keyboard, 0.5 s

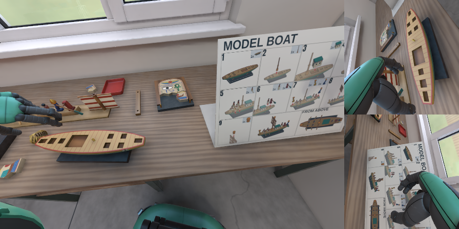R 385 119 129, 16 94 31, -86 -2 51, 49, tips 15 15 124, 24 78 125, 6 79 125, -10 41 66, -22 39 59. L -395 247 178, -19 93 30, -92 -6 -39, 81, tips 15 1 124, 24 -95 126, 6 -95 125, -10 -41 66, -22 -39 60. Base. Camera 365, -5 77 63, 100 6 0

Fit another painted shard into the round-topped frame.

L> a100 f12 s54 k7 q11 l4 x1
